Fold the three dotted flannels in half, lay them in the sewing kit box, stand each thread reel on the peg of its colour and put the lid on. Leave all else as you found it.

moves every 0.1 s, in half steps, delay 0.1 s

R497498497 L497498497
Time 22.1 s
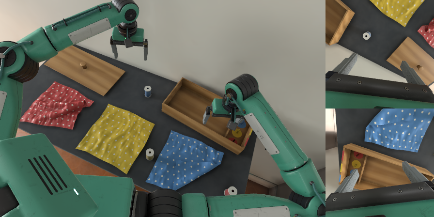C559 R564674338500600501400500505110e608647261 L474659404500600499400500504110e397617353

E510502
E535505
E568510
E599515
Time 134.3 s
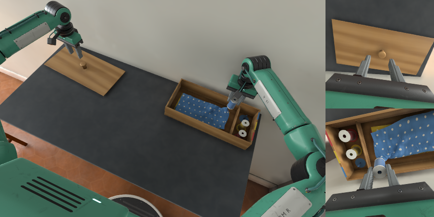C559 R592684368500600500410500543031e606628274 L405684430500600500413500549045e352631352

R577496477502500499500
R551498483
R526498489
hold
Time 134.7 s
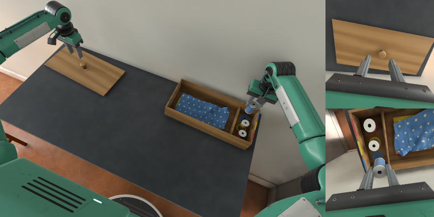C559 R607683364500600500410499543031e609629270 L405684430500600500413500549045e352631352

hold
hold
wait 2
R499500498
R497500499
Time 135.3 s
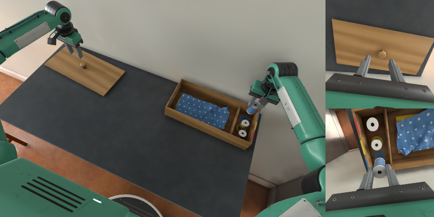C559 R607683364500600500410500543031e609629270 L405684430500600500413500549045e352631352

hold
hold
hold
R504508500
R510522504
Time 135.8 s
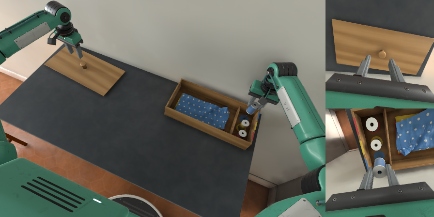C559 R607684364500600500410500543031e609630270 L405684430500600500413500549045e352631352

R509538505
R503544503
R501538497
R500530496
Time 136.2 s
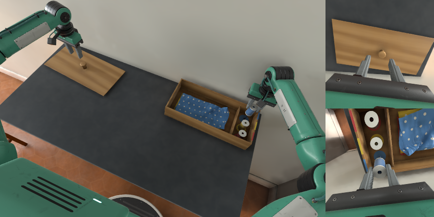C559 R609692365500600500410500543031e609634271 L405684430500600500413500549045e352631352

R499524498
R499524498
R501528497
R501530497
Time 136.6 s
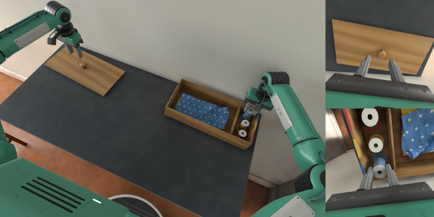C559 R609697365500600500410500543031e609636271 L405684430500600500413500549045e352631352

R501526497
R499520498
hold
R499500498
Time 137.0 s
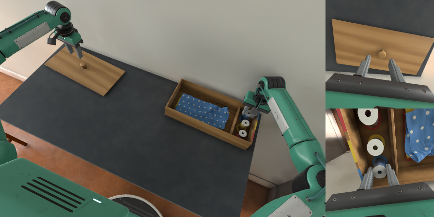C559 R609704365500600500410500543031e609639272 L405684430500600500413500549045e352631352

hold
hold
R501500497500500500510
hold
hold
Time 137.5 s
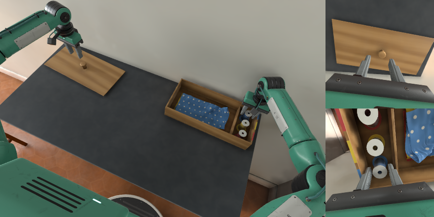C559 R609704365500600500410500543041e608639272 L405684430500600500413500549045e352631352

hold
R498494496
R498486496
R500468494500502500500
R501450487500504500500
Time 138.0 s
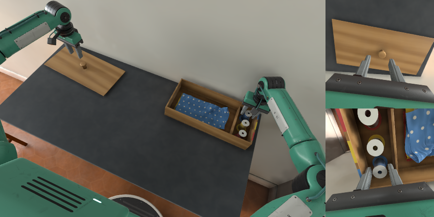C559 R609702365500600500410500543041e609637271 L405684430500600500413500549045e352631352

R502448464500508500500e514474470
R504458438500514500500e525474446
R505468413501518502500
R506476400501522502500
